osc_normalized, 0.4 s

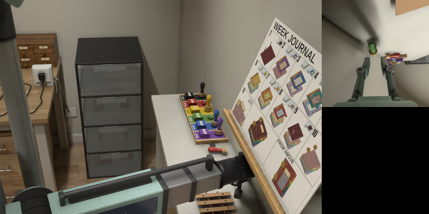R 570 486 912, 6 76 -65, -100 7 -1, 29. Base. Camera 402 -551 1788, -10 84 -53, 99 14 3

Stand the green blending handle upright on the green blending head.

[0.011, -0.005, -0.031, 0.003, 0.009, 0.000, 0.40, 0.000, 0.000, 0.000]
